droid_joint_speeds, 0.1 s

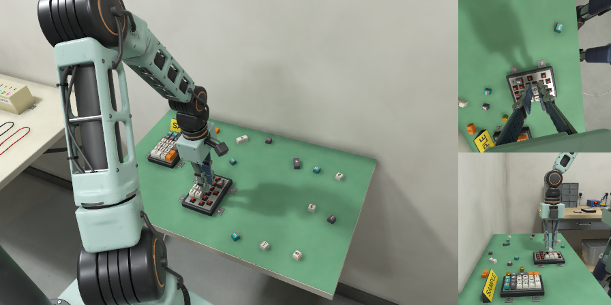R joints -40 32 -19 120 19 30 89, 410 173 70, 1 0 -100, -99 -17 -1, 16. Torso joints 430. Base. Camera -105 -338 847, 57 46 -69, 55 -83 -10

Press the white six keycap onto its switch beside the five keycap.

[0.00, 0.01, 0.00, -0.01, -0.01, 0.00, 0.01, 0.90, 0.000, 0.000, 0.000, 0.00]
